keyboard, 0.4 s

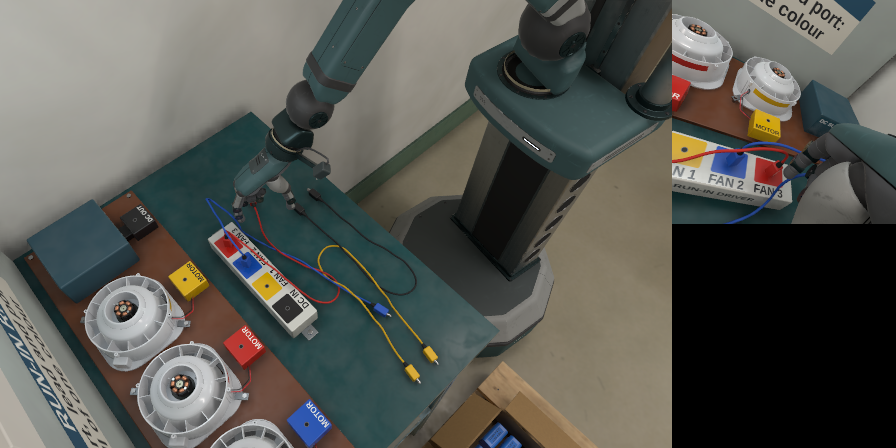R -136 799 528, 6 100 -7, -96 4 -27, 54, tips 15 0 124, 15 93 125, 6 44 75. Camera 914, -1 85 53, 100 1 0

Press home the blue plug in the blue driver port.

> r2 i1 q1 j1 x12 thumb 0 10 0 index 0 -10 0
